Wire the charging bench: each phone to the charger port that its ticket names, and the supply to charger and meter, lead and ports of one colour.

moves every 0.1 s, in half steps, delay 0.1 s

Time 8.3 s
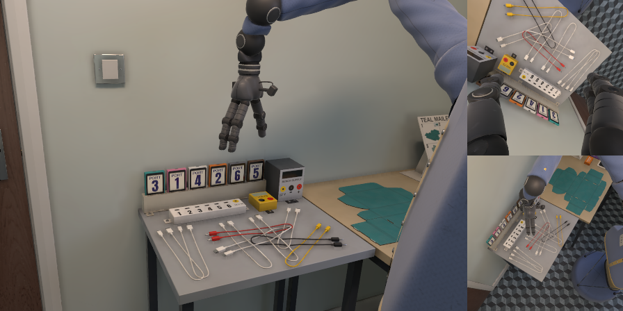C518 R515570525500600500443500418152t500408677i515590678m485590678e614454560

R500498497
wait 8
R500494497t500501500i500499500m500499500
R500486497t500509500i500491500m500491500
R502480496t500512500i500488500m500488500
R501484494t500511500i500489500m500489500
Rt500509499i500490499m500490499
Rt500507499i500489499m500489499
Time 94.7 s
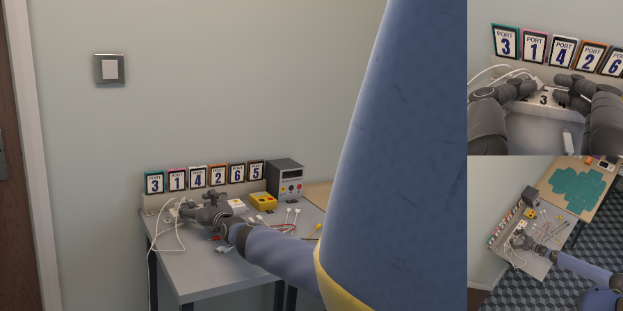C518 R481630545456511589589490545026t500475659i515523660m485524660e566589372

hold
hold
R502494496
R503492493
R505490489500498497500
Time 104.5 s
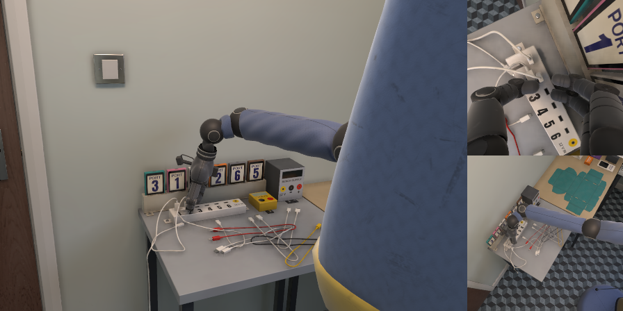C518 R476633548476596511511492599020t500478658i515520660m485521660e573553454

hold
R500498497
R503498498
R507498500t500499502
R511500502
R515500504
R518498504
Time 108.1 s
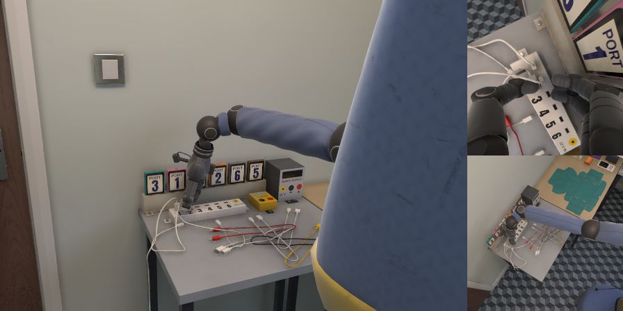C518 R473632547476596511511491599020t500478659i515520660m485521661e571553453

R500506497
R499504496
hold
hold
Rt500499501
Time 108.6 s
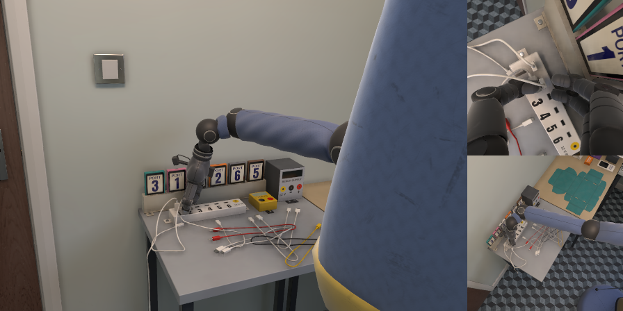C518 R473633547476596511511492599019t500479658i515520660m485521661e571553453

hold
R499496498
Rt500498501
R499498498
R500500497
R500496497
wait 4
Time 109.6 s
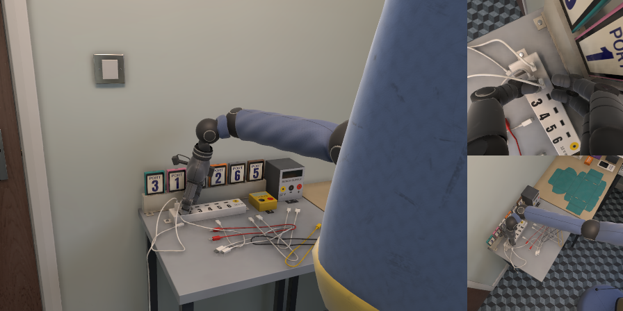C518 R473633547476596511511492599021t500478659i515520660m485521661e571553453

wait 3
R500498497
R503498498
R507498500
R512500504
R516500506t500500501
R519500506
R522502507
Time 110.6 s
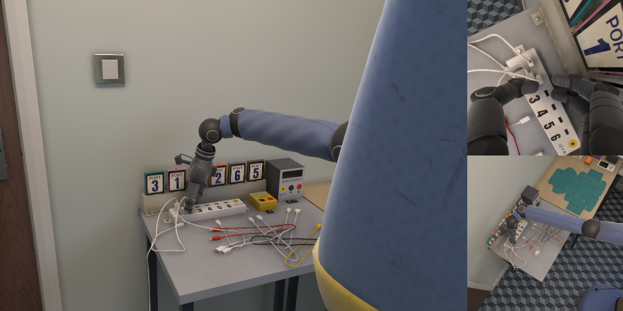C518 R476633548476596511511492599020t500478659i515520660m485521661e573553453

R523502508
R525500507
R522498507
R522498507t500500499
R522498507
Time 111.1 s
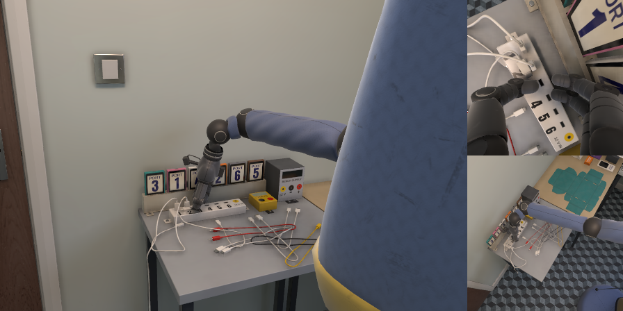C518 R482634551476596511511491599021t500478659i515520660m485521661e577553454

R523498508
R520500508
R518500504
R513500501
R508500501
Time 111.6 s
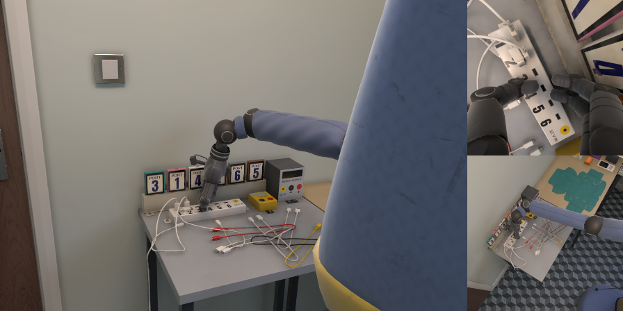C518 R486635553476596511511491599020t500478659i515520660m485520659e579553455

hold
R500500497
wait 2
R501494494i500501500m500504502
R500486493500502500500t500499500
R497478485499506498500m500504502
R492472471498512497500m500501500
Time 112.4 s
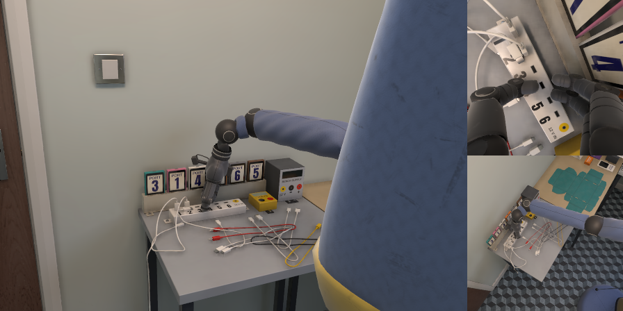C518 R487634553476596511512491599022t500477658i515521660m485522661e580554454

R490474451493524493500m500499499
R487480433489534488500
R480492416487544485500
R479504409484550482500
R480518413484548482500e416524434
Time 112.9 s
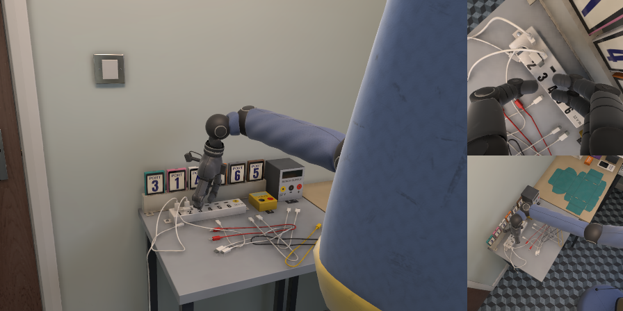C518 R484630538487599509539497592022t500477658i515521660m485522660e567561442

R483526424486544483500e430520439
R487534440488534486500
R491536457493524490500
R498536477497512495500
R500532490
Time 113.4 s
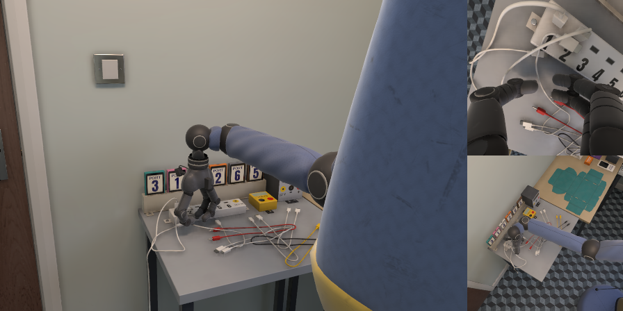C518 R481639523499600501566500576022t500477658i515521660m485522660e558565431

R500520497
R499512496500500500500
hold
hold
hold
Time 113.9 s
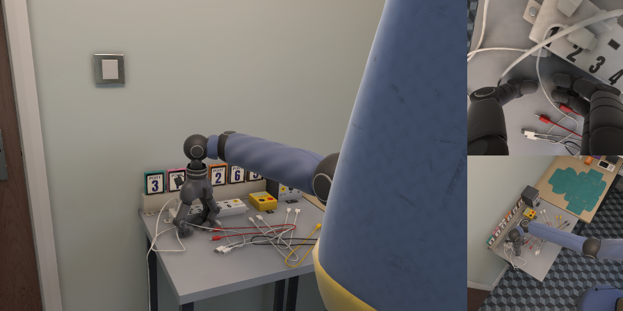C518 R481644523499600500566500575022t500477658i515521660m485522660e560565433

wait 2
Rt500505500i500496500m500496500
R499496498500500497500
Ri500495500m500496500
Rt500503500i500496500m500496500
Rt500503500i500496500m500496500
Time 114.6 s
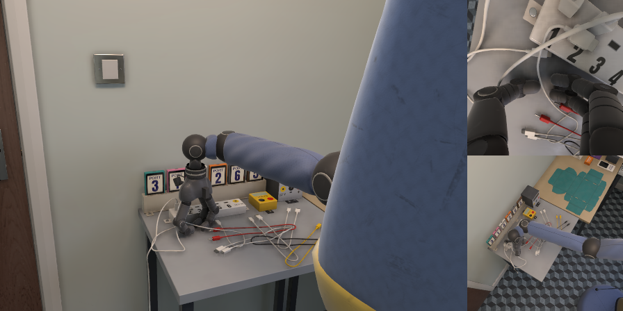C518 R481644523501600500566499575013t500481658i515517660m485518660e560565433

Ri500496500m500496500
Rt500503500i500496500m500496500
Rt500504500i500496500m500496500
R500496497i500496500m500496500
Rt500504500i500496500m500496500
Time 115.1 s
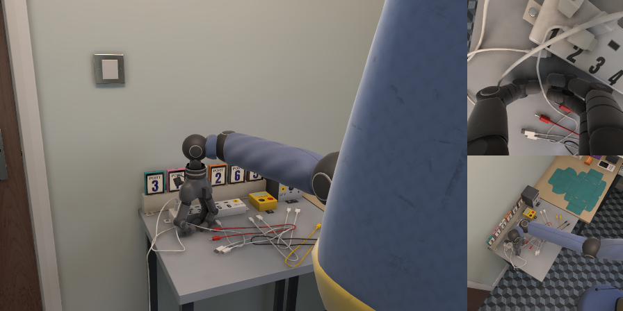C518 R481644523501600500566499575003t500486658i515511660m485512660e560565433

Rt500504500i500496500m500495500
Rt500504500i500496500
Rt500504500i500496500m500495500
Rt500504500i500496500m500495500
Rt500504500i500496500
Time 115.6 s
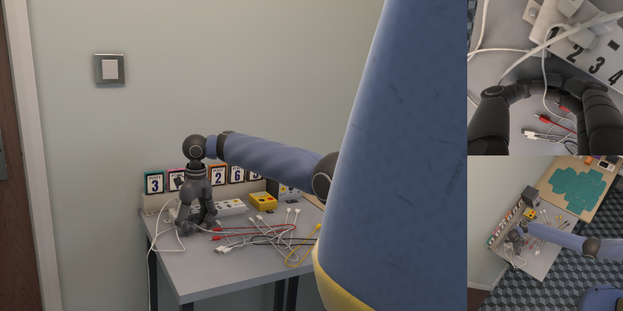C518 R481644523501600500566499575000t500491658i515506660m485507660e560565433

Rt500504500
Rt500501499i500499499
Rt500503497i500497498m500496498
R500496497t500505496i500495497m500494497
R500492497
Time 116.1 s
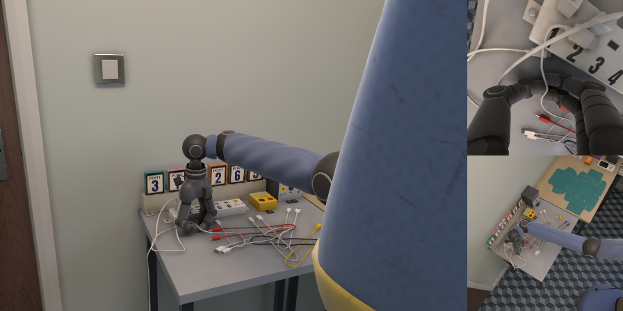C518 R481644523501600500566499575000t500493658i515504660m485503660e560565433

R501486494t500505497
R500480490
R502478482
R505478472
R508484463498500501500
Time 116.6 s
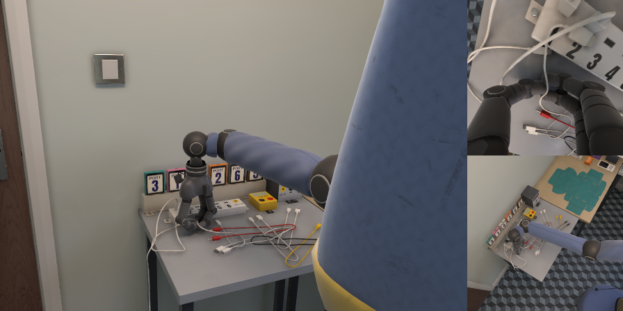C518 R481640521500600500566500575000t500494658i515503659m485502659e557567428

R511490457
R512494452500498500500
R514496451
R517500451500496500500
R518500453499492498500
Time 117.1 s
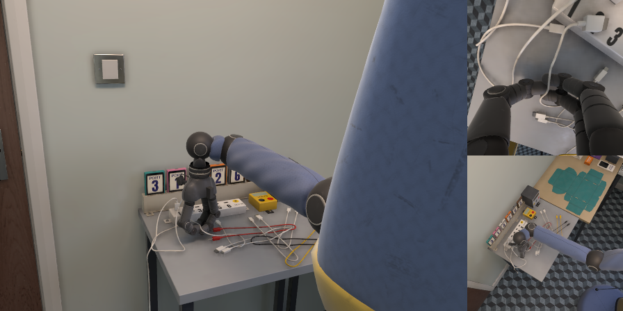C518 R485639510499600500565500576000t500494657i515503659m485502659e554574412

R518502456500492497500e506522454
R515502460500492497500e514522458
R513502466500494500500e511514470
R508498477500496500500e504506485
R505498487e502502496
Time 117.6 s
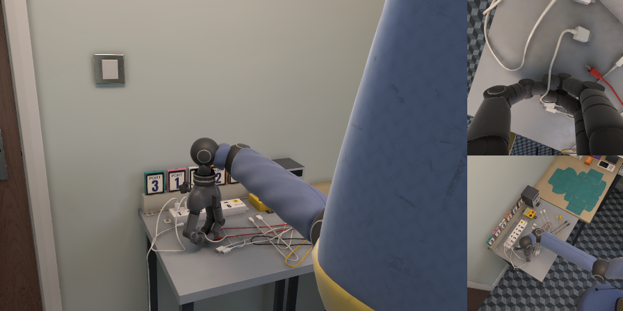C518 R489640500499600500560500580000t500494657i515503659m485502659e555579401

hold
hold
hold
hold
hold
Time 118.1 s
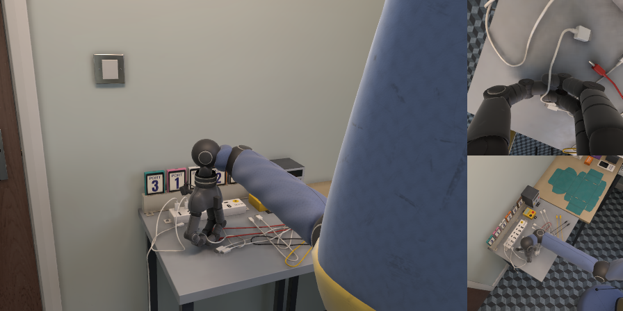C518 R489640499500600500560500580000t500494657i515503659m485502659e555579400

R497498482
R494502470
R492504464
R495502469m500497498
R498500480t500499499i500502499m500502499
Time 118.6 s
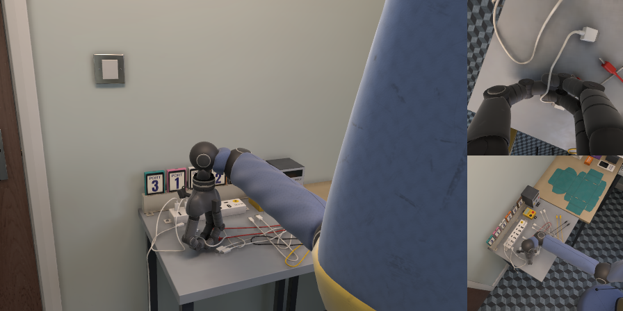C518 R488641493500600500560500580000t500494657i515503659m485502659e555581395

Rt500490501i500511500m500511500
Rt500484501i500515500m500515500
Rt500485502i500516501m500516501
hold
hold
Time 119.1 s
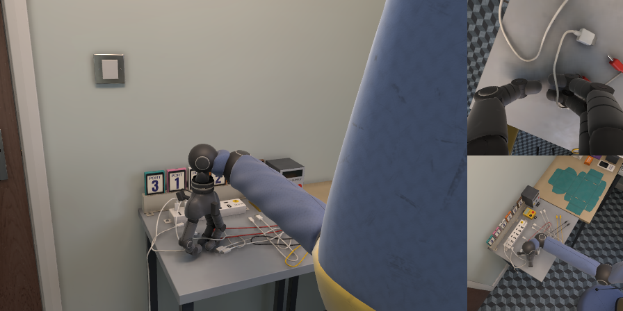C518 R488642493500600500560500580016t500479659i515518659m485517660e555581394

hold
hold
hold
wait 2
R500494497
R500484497
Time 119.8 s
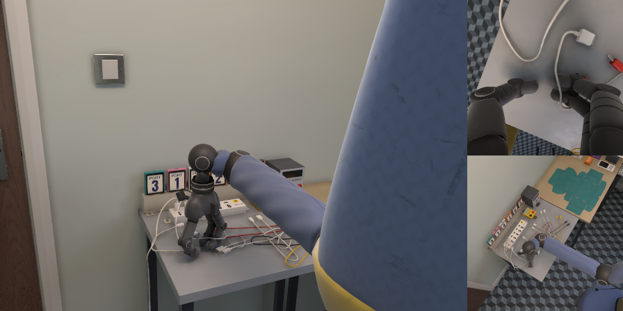C518 R488642493500600500560500580021t500477659i515521660m485521660e555581394

R499470498500496500500
R496456508500484500500
R492450523500468500500e467482516
R486456556502446499500e480474558
R481470584502428499500e491460602
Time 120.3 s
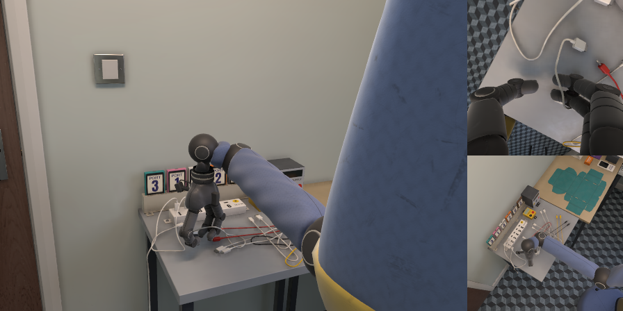C518 R487633496499600500546501589021t500477659i515521660m485521660e548578396

R478484597500418500500e505454624
R481500584500418500500e519456619
R489506557501434502500e525470590
R495502531501456502500
R497498510501476502500
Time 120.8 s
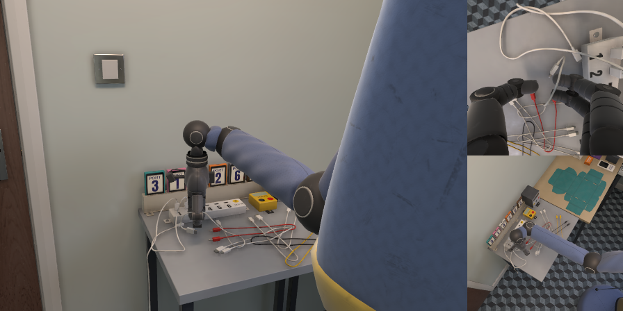C518 R482632517501600499480501598021t500477659i515521660m485521660e549569420

hold
R499498496501500502500
hold
hold
hold
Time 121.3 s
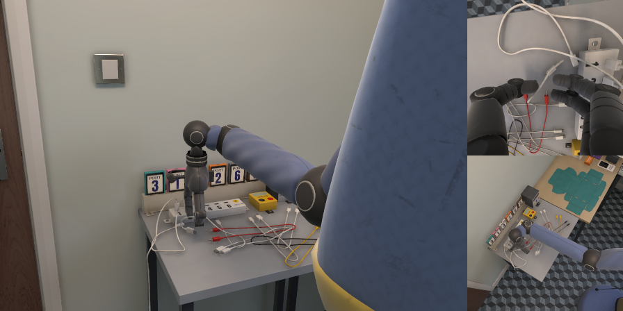C518 R482632518500600500476500597021t500477659i515521660m485521660e550568421

hold
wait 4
R499494498
hold
hold
hold
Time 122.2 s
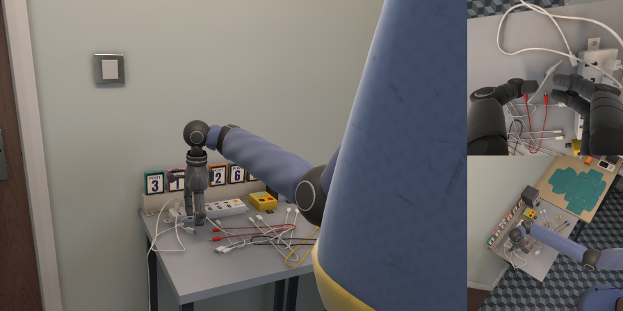C518 R482632518500600500476500597021t500477659i515521660m485521660e550568421

R503494493500528500500
R504490492500558500500
R504492492500576500500
R503494493502580499500
R503504493502570499500
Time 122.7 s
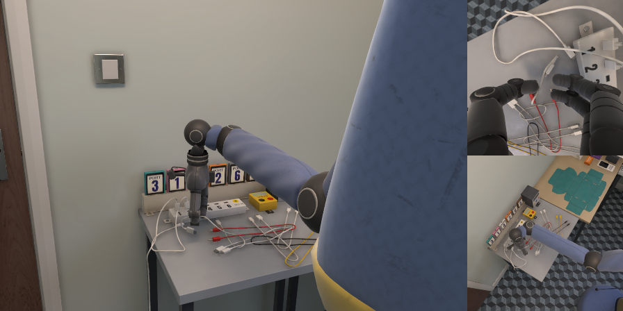C518 R482631517500600499517501598021t500477659i515521660m485521660e552572416

R503506493502554499500
R497502485501532502500
R489498474
R482500468
R482504468502498499500
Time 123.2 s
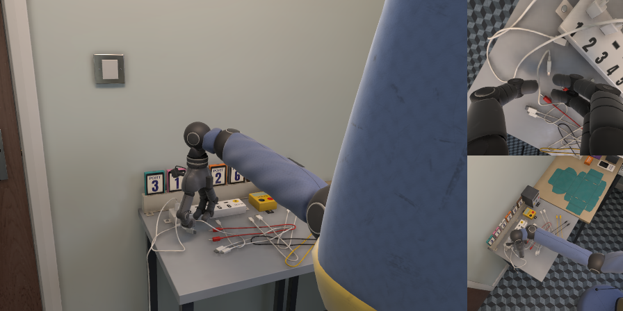C518 R481633513499600500549500587021t500477659i515521660m485521660e554575411

R485510469
R488514469
R489518471
R490520473
R494522475e506502501
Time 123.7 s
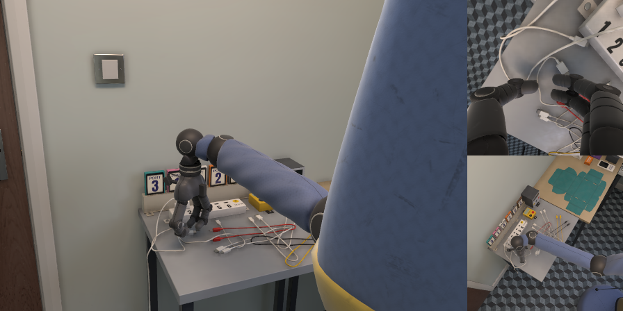C518 R478637506500600500549500587021t500477659i515521660m485521660e556577408

R501524474e507502500
R506518474e510506493
R506512474
R505502477
R508496480
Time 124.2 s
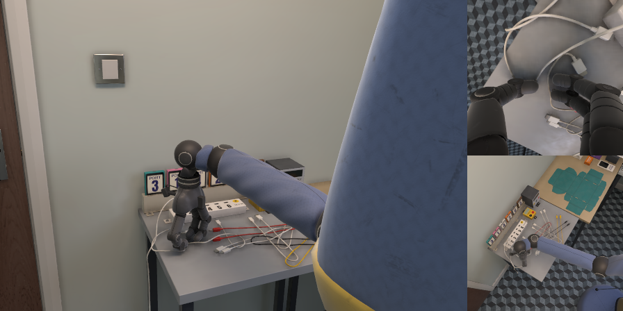C518 R478642500500600500549500587021t500477659i515521660m485521660e558580404

R509484491
R506472505
R506458530
R508454549
R512462555
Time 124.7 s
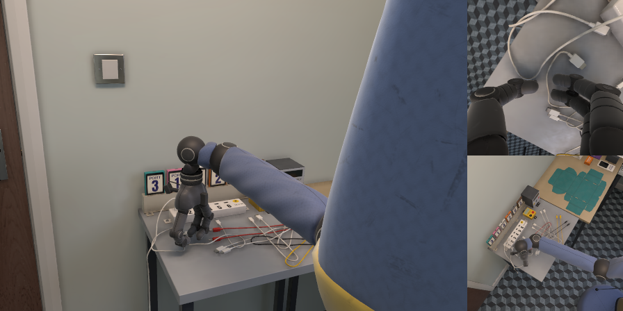C518 R480636503500600500549500587021t500477659i515521660m485521660e555578405

R509474547
R506488525
R503492508
R502496496
hold
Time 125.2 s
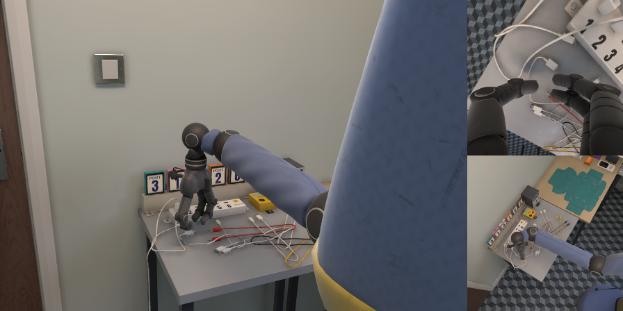C518 R482632511500600500549500587021t500477659i515521660m485521660e554576409

hold
hold
hold
hold
R499496498500492500500
R494496499500482500500
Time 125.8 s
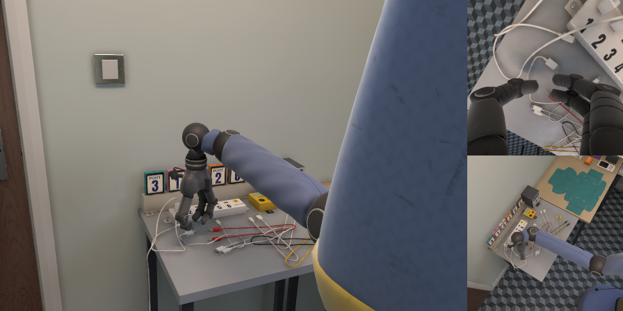C518 R482632511500600500548500588021t500477659i515521660m485521660e554576409

R491496501500466500500
R490498503500452500500
R488496504500440500500
R485496506500430500500e482472540
R482500506500428500500e485468548
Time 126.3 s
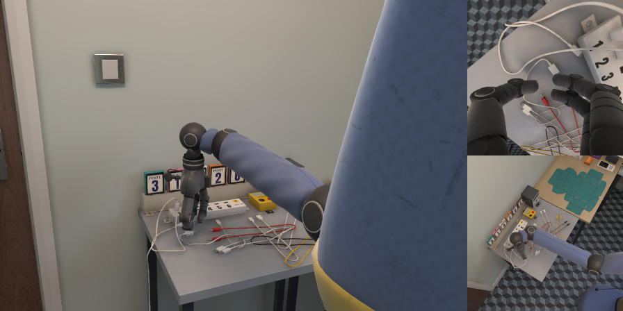C518 R479632512500600500510500600021t500477659i515521660m485521660e551572415

R480502507498432501500e491468553
R480506507498442501500e499468554
R480508507498454501500e506470557
R486508505500468500500e510476549
R490508503501482502500
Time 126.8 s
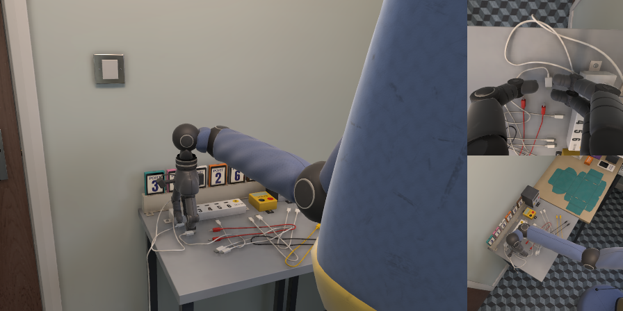C518 R474635515500600500458500591021t500477659i515521660m485521660e550565425

R496516501501492502500
R498526497
R500530497498500501500
R502526496
R500516497
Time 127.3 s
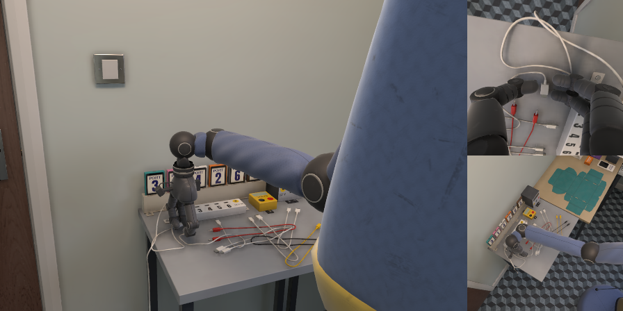C518 R473641516500600500453500588021t500477659i515521660m485521660e555565430

R500508497
R500498497
hold
hold
hold
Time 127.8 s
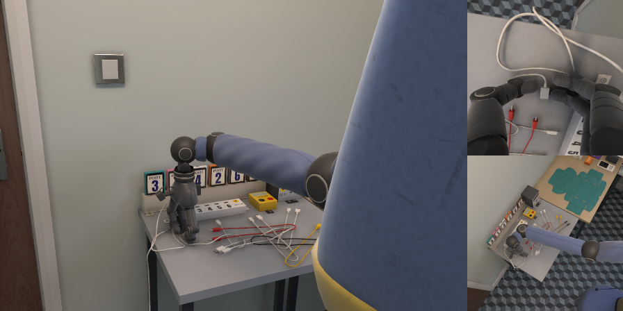C518 R473643515500600500453500588021t500477659i515521660m485521660e556565431

hold
R500500497
R502504499500502500500
R503508500
R502510499i500500501
Rt500505501i500496501m500496501
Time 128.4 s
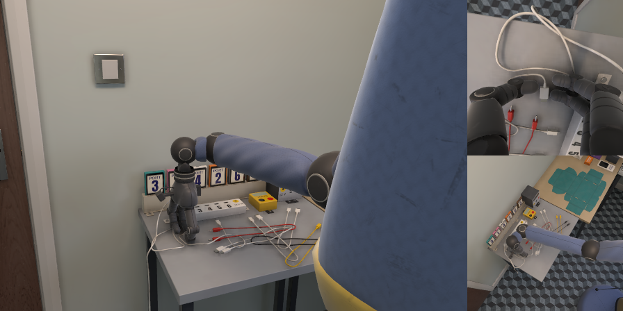C518 R473644516500600500454500589020t500477658i515520659m485520659e557564432

R502508496t500505501
R502508496i500496501
Rt500503501i500496501m500497501
Rt500501499i500498500m500498500
Rt500505497i500496498m500495498
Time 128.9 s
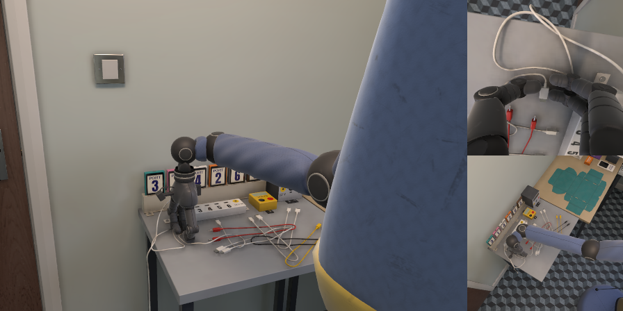C518 R473644516499600500454500589011t500482658i515516660m485516659e557564432

Rt500508496i500493497m500492497
hold
R503508493
Rt500508497i500497499m500492498
hold
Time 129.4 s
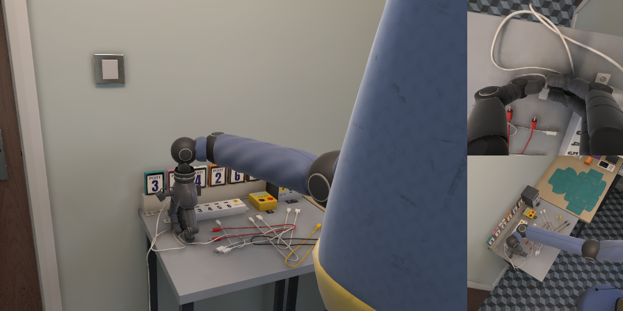C518 R473644516500600500454500589007t500484657i515511658m485516659e557564432

hold
R503510493
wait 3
R503504493
R503498493
R507484495500500500500
R512466499501502502500t500508496i500496499m500490497
R529452506505504507500
